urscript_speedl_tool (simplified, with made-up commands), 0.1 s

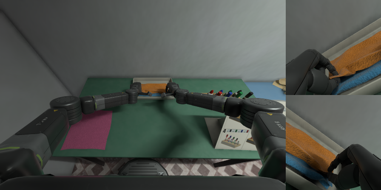R 184 640 532, -8 94 32, -5 -33 94, 0, tips 16 40 123, 20 53 124, 6 45 62, -10 43 56, -22 42 51. L -22 640 534, 14 94 32, 0 32 -95, 0, tips 17 -40 123, 19 -54 124, 6 -45 63, -10 -43 56, -22 -41 51. Base. Head 0 52. Camera 678, 0 79 61, 100 0 0

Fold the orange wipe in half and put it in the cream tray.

right: speedl(in_tool([0.003, 0.001, -0.005, 0.00, 0.00, 0.00]), a=5)
right: rq_move(255)
right: set_thumb([-0.010, -0.100, 0.030])
right: set_index([-0.010, 0.100, 0.030])
right: set_middle([0.001, -0.004, 0.042])
right: set_ring([0.002, -0.005, 0.039])
right: set_little([0.006, -0.019, 0.014])
left: speedl(in_tool([0.000, 0.000, 0.000, 0.00, 0.00, 0.00]), a=5)
left: rq_move(255)
left: set_thumb([0.000, 0.100, 0.040])
left: set_index([-0.010, -0.100, 0.040])
left: set_middle([0.001, 0.003, 0.044])
left: set_ring([0.001, 0.021, 0.041])
left: set_little([0.004, 0.022, 0.014])
set_base([0.000, 0.000, 0.00])
set_head([0.00, 0.00])
